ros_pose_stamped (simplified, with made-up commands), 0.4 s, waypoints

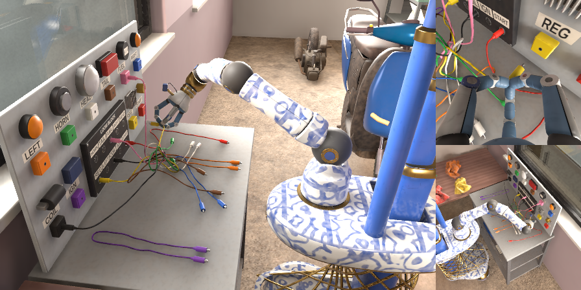R 635 -229 87, 55 54 -64, 35 -84 -40, 1, tips 0 -7 133, 9 5 130, -6 7 134. Base. Camera 264 972 742, 11 -85 -51, -99 -13 1
pose: {position: {x: 0.6349, y: -0.2285, z: 0.0871}, orientation: {x: -0.899, y: -0.099, z: -0.337, w: 0.261}}
gripper: {position: 0.0012}
thumb: {thumb_x: 0.0000, thumb_y: -0.0069, thumb_z: 0.1335}
index: {index_x: 0.0087, index_y: 0.0050, index_z: 0.1299}
middle: {middle_x: -0.0061, middle_y: 0.0066, middle_z: 0.1338}
base: {forward: 0.0000, left: 0.0000, turn_left: 0.000}

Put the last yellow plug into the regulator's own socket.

pose: {position: {x: 0.6711, y: -0.2277, z: 0.0871}, orientation: {x: -0.898, y: -0.098, z: -0.344, w: 0.255}}
gripper: {position: 0.0000}
thumb: {thumb_x: 0.0000, thumb_y: -0.0021, thumb_z: 0.1296}
index: {index_x: 0.0082, index_y: 0.0055, index_z: 0.1299}
middle: {middle_x: -0.0003, middle_y: 0.0004, middle_z: 0.1287}
base: {forward: 0.0001, left: 0.0000, turn_left: 0.000}
